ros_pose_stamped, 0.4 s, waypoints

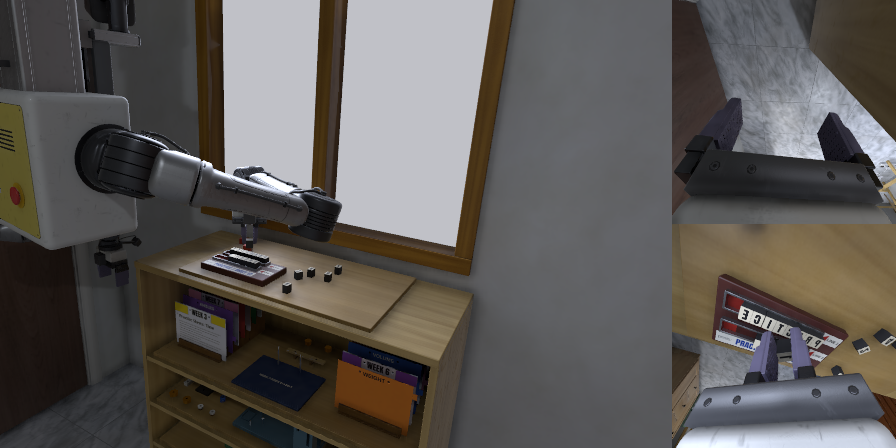R 452 -98 900, 0 1 -100, 70 -72 0, 19. L 278 353 694, 0 0 -100, 0 -100 0, 94. Base. Camera -394 -975 1326, 79 54 -29, 58 -81 6
right_pose: {position: {x: 0.4524, y: -0.0977, z: 0.9000}, orientation: {x: -0.926, y: -0.376, z: -0.003, w: 0.002}}
right_gripper: {position: 0.0189}
left_pose: {position: {x: 0.2777, y: 0.3527, z: 0.6939}, orientation: {x: -1.000, y: 0.000, z: 0.000, w: 0.000}}
left_gripper: {position: 0.0940}
base: {forward: 0.0000, left: 0.0000, turn_left: 0.000}

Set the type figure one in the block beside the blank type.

right_pose: {position: {x: 0.4037, y: -0.0570, z: 0.9034}, orientation: {x: -0.705, y: -0.710, z: -0.002, w: 0.003}}
right_gripper: {position: 0.0000}
left_pose: {position: {x: 0.2777, y: 0.3526, z: 0.6943}, orientation: {x: -1.000, y: 0.000, z: 0.000, w: 0.000}}
base: {forward: -0.0001, left: 0.0002, turn_left: 0.001}
